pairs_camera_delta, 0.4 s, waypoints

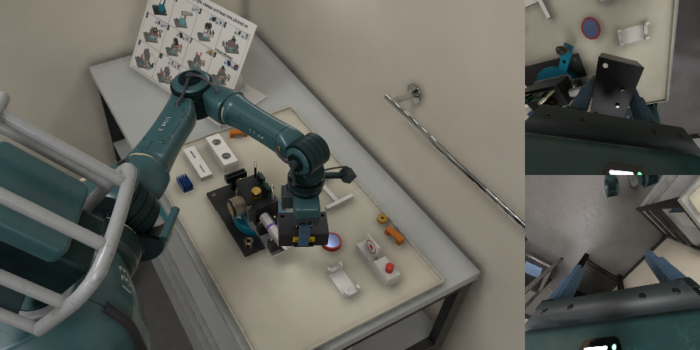R -6 411 668, 0 69 72, 21 -71 68, 110. L 81 107 1175, 0 70 72, 3 72 -70, 58. Base. Camera 1935, 0 -69 -72

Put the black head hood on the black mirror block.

R: position x=+0 y=+0 z=+0 | L: position x=-11 y=-36 z=-12 rotation rx=+0.0 ry=+5.6 rz=+5.8 grip=-10 | base forward=+0 left=+0 turn_left=+0.0
